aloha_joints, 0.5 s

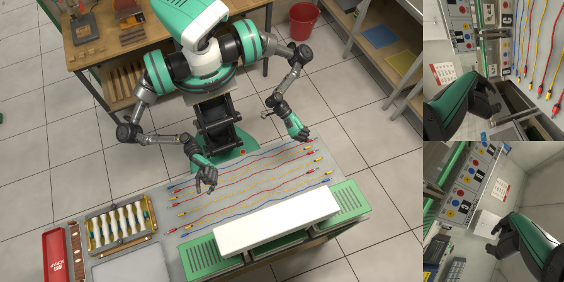R joints 38 49 -42 125 -20 -50 -6, 578 -189 361, 86 -50 -3, 49 83 25, 13, tips 15 27 124, 15 66 125, 6 44 74, -10 40 66, -22 39 60. L joints 12 58 -26 136 -1 -86 9, 444 317 188, 29 73 -62, -94 35 -2, 13, tips 15 -27 124, 16 -66 125, 6 -44 74, -10 -40 66, -21 -39 60. Torso joints 335. Base. Camera 927 -149 1370, -46 4 -88, 33 94 -12
[0.216, 1.013, -0.455, 2.377, -0.017, -1.500, 0.150, 0.13, 0.015, -0.027, 0.124, 0.016, -0.066, 0.125, 0.006, -0.044, 0.074, -0.010, -0.040, 0.066, -0.021, -0.039, 0.060, 0.665, 0.861, -0.731, 2.174, -0.356, -0.877, -0.099, 0.13, 0.015, 0.027, 0.124, 0.015, 0.066, 0.125, 0.006, 0.044, 0.074, -0.010, 0.040, 0.066, -0.022, 0.039, 0.060, 0.335, 0.000, 0.000, 0.000]

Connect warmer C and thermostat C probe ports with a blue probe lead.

[0.217, 1.013, -0.455, 2.377, -0.017, -1.501, 0.149, 0.13, 0.015, -0.027, 0.124, 0.015, -0.067, 0.125, 0.006, -0.044, 0.074, -0.010, -0.040, 0.066, -0.021, -0.039, 0.060, 0.366, 1.022, -0.561, 2.317, -0.115, -1.285, 0.108, 0.13, 0.015, 0.027, 0.124, 0.015, 0.067, 0.125, 0.006, 0.044, 0.075, -0.010, 0.040, 0.066, -0.021, 0.039, 0.060, 0.335, 0.000, 0.000, 0.000]
